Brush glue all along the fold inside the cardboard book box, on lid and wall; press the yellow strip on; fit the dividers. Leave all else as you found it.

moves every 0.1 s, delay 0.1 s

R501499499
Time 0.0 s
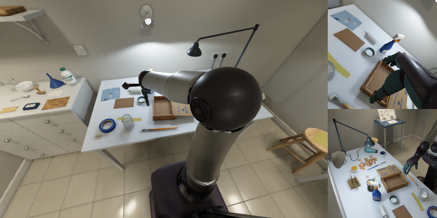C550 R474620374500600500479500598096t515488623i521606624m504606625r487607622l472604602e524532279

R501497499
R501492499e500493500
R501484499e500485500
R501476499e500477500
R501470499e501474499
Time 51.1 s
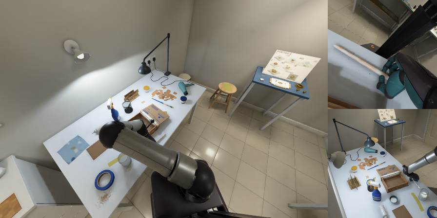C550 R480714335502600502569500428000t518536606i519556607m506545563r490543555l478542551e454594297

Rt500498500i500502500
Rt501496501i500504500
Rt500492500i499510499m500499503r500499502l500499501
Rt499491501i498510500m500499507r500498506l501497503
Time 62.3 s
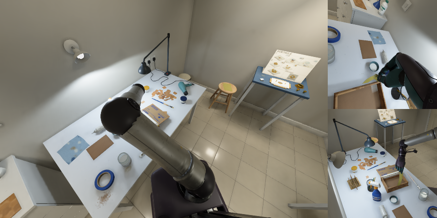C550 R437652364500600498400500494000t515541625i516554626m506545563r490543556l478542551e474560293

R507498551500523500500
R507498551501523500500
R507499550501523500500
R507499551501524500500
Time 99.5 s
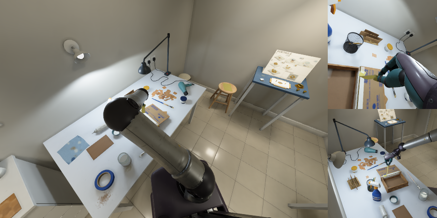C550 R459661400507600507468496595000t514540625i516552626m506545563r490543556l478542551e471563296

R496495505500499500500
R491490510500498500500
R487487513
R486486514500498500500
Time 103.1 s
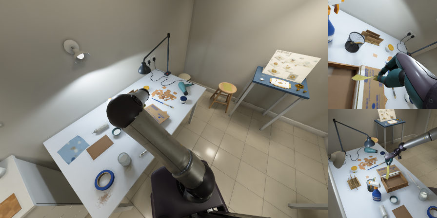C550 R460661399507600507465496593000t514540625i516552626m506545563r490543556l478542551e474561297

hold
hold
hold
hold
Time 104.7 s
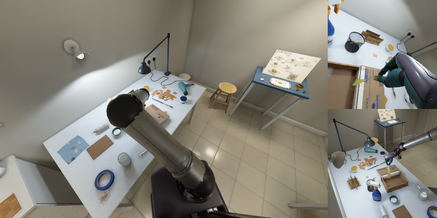C550 R460661399507600507465496593000t514540625i516552626m506545563r490543556l478542551e474561297

hold
hold
hold
hold
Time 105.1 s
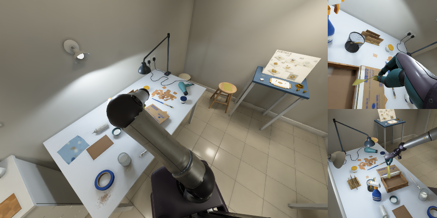C550 R460661399507600507465496593000t514540625i516552626m506545563r490543556l478542551e474561297

hold
R500489503500501500500
R498479506500502500500
R495473509
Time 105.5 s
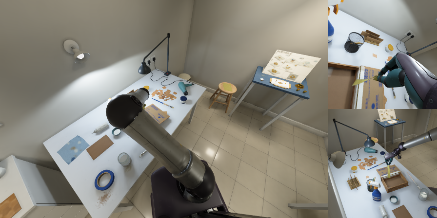C550 R459659400507600507465496594000t514540625i516552626m506545563r490543556l478542551e474562297

R492474511501502500500
R488480515501502500500
R484487518
R482492519
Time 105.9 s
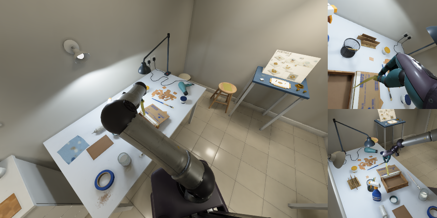C550 R455651405507599507468495594000t514540625i516552626m506545563r490543556l478542551e469566295

R482496520
R482500519500500501500e494519515
R482502518e495519515
R484506515e495519515
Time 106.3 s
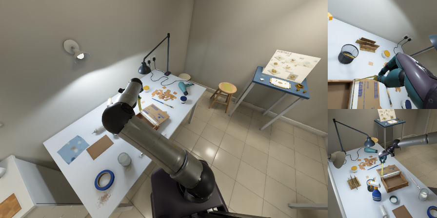C550 R448651412507600507468496595000t514540625i516552626m506545563r490543556l478542551e466573299

R487510513e495519513
R491516510e495518512
R494520507e496516510
R498523503e497514508
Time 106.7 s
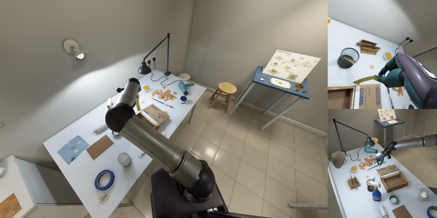C550 R444656416507600507468496595000t514540625i516552626m506545563r490543556l478542551e465579303

R499524500e497512506
R501524498e497511505
R503523497e498509504
R506518495e500503502
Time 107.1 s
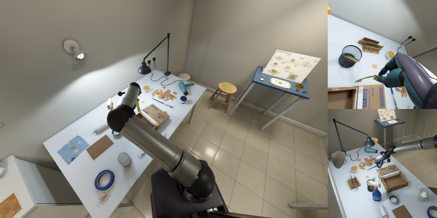C550 R444664416507600507468495595000t514540625i516552626m506545563r490543556l478542551e464582305

R508512492
R508504493
R505501495
R506500495
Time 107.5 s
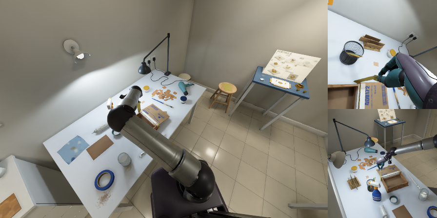C550 R446667414506600507468495595000t514540625i516552626m506545563r490543556l478542551e464581305

R508499493
R511499490
R511499490
R508499492
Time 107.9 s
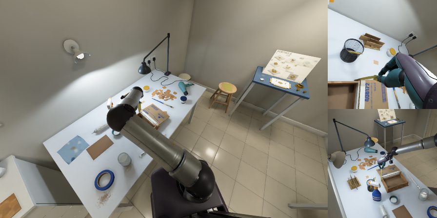C550 R448667412507600507468495595000t514540625i516552626m506545563r490543556l478542551e465579304

hold
hold
hold
R498499503501500499500
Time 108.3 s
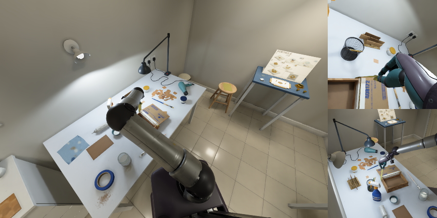C550 R449667411507600507468495595000t514540625i516552626m506545563r490543556l478542551e466577303

R494499506502500498500
R491499508502500497500
R491499507503500497500
R497499502
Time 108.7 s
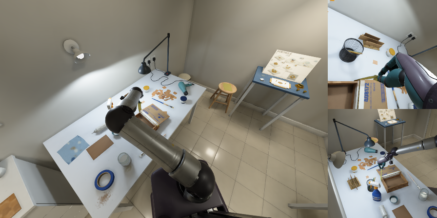C550 R447667413510599509468494594000t514540625i516552626m506545563r490543556l478542551e463581303

R504499496
R510499491
R510499489
R508499492
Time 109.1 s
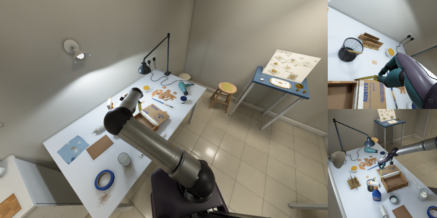C550 R448667412510599511468493594000t514540625i516552626m506545563r490543556l478542551e463581302

hold
hold
hold
hold
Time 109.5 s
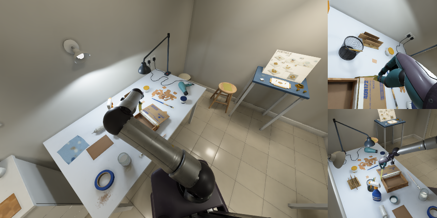C550 R449667411510599511468493594000t514540625i516552626m506545563r490543556l478542551e463579301

hold
hold
R506503494
R512507489
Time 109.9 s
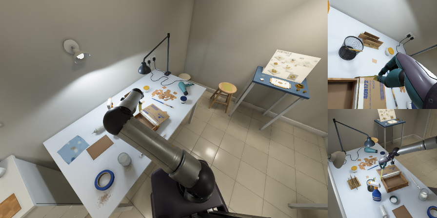C550 R449667411510599511468493594000t514540625i516552626m506545563r490543556l478542551e463579301

R516510485e510485501
R517510484
R516511484
R516512485
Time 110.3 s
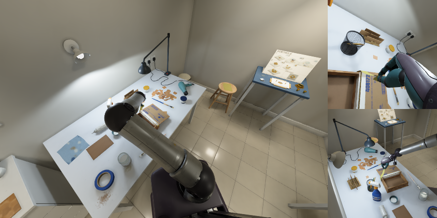C550 R455671405510599511468493594000t514540625i516552626m506545563r490543556l478542551e467573301

R515512486499499500500
R514512486
R514509486
R514506486500499500500
